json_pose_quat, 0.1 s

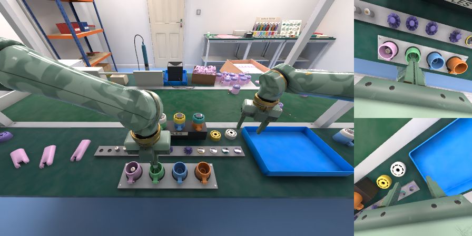R 568 -298 94, -1 0 -100, -34 -94 0, 66. L 421 74 99, -1 -1 -100, 0 -100 1, 1. Base. Head 0 42. Camera 232 0 455, 74 0 -67, 0 -100 0
{"right": {"position": [0.568, -0.298, 0.094], "rotation": [0.001, -0.985, 0.173, 0.004], "gripper": 0.066}, "left": {"position": [0.421, 0.074, 0.099], "rotation": [0.003, 1.000, -0.001, -0.004], "gripper": 0.001}, "base": [0.000, 0.000, 0.000], "head": [0.001, 0.734]}

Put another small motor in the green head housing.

{"left": {"position": [0.421, 0.074, 0.092], "rotation": [0.003, 1.000, -0.001, -0.003], "gripper": 0.000}, "head": [0.003, 0.733]}
